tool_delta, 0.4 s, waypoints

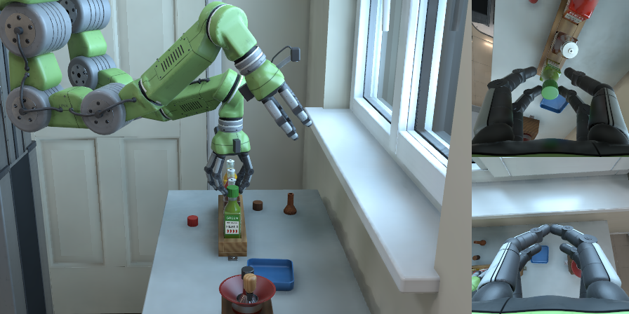R 129 322 1148, 61 79 0, 0 0 -100, 0, tips 18 -6 146, 18 7 145, -18 24 146, -18 -24 146. L -11 549 1388, 0 100 0, 93 0 38, 42, tips 18 29 147, 18 -29 147, -18 -20 149, -18 20 149. Base. Camera 719, 0 32 95, 100 -1 0

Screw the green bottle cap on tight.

R500500500t500502499i500498499m500500500r500500500 L492514501499500609501t500501501i500500500m500514496r500486496 B500500500
